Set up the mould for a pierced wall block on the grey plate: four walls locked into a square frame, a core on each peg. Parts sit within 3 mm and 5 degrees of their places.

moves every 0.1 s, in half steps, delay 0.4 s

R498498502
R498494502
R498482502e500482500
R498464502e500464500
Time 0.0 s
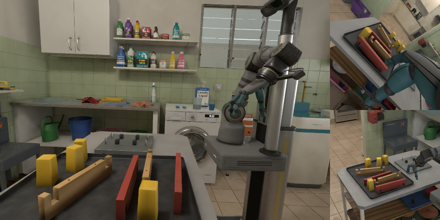C509 R567521392500600500400500496081t513490603i518589604m503590605e608472473

R498444502e500448500
R498430502e498442500
R498432502e498442500
R498436502e500442500
R498440504e500442500
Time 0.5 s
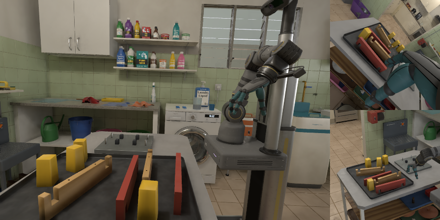C509 R567519392500600500400500496081t513490603i518589604m503590605e608470473

R498442504e500442500
R498452504e502442500
R498468502e502456500
R498484502
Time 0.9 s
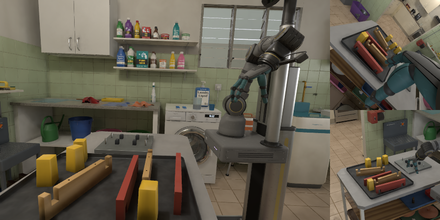C509 R567509392500600500400500496081t513490603i518589604m503590605e608461473

hold
hold
hold
hold
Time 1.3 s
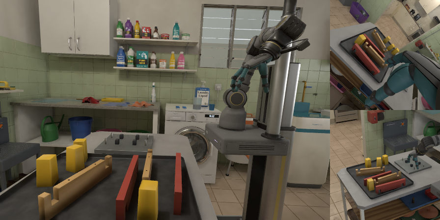C509 R567501392500600500400500496081t513490603i518589604m503590605e608452473

Re484496503
hold
hold
hold
hold
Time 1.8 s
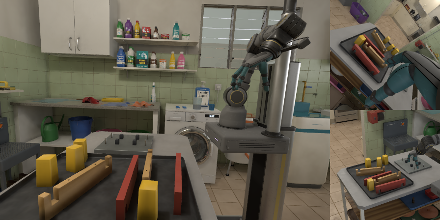C509 R567501392500600500400500496081t513490603i518589604m503590605e608451473

hold
B501507498
B502521495
B503538491
B504550488
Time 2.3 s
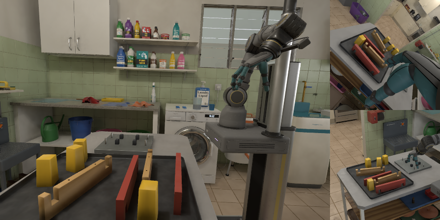C509 R567501392500600500400500496081t513490603i518589604m503590605e606450473

B505558486
B506560485
B506557486
B505547488
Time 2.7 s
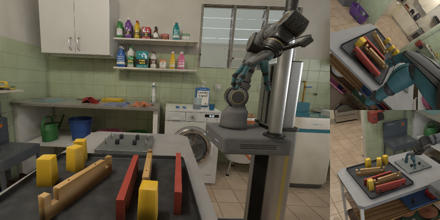C509 R565500386500600500400500497081t513490603i518589604m503590605e606450466

B503534492
B501518496
hold
hold
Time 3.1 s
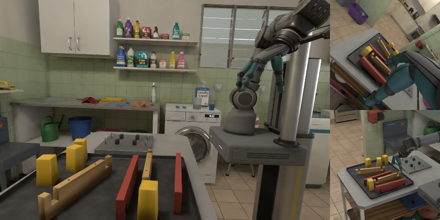C509 R561501366500600500400500501081t513490603i518589604m503590605e604450443

hold
hold
hold
hold
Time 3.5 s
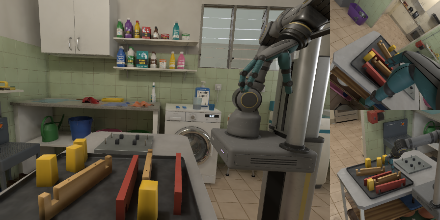C509 R557501355500600500400500503081t513490603i518589604m503590605e603450434

R476510504t500501501i500499501m500498500
R450524507500500502500t500507501i500493501m500493500
R416542511500500506500t500511501i500488501m500488500
R392554516500498508500t500514501i500490500m500488500
